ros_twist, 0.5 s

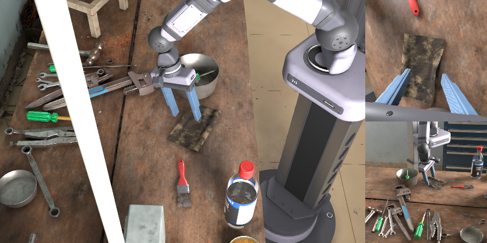R 376 -241 47, -8 27 -96, 31 -91 -29, 70. Camera 997 410 1104, -43 -46 -77, -73 68 0

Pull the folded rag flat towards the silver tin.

twist: {linear: {x: -0.073, y: 0.014, z: 0.081}, angular: {x: -0.49, y: -0.16, z: 0.00}}
gripper: {position: 0.076}
